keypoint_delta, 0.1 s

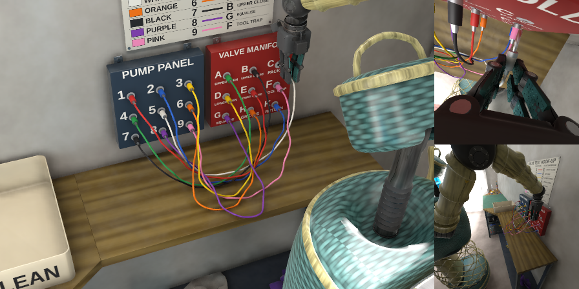R 223 922 1428, 0 100 0, 93 -1 38, 14. Base. Camera 2007, 1 64 77, 100 -1 0

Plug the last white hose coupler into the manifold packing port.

R500501503512500505487500494 B500500500
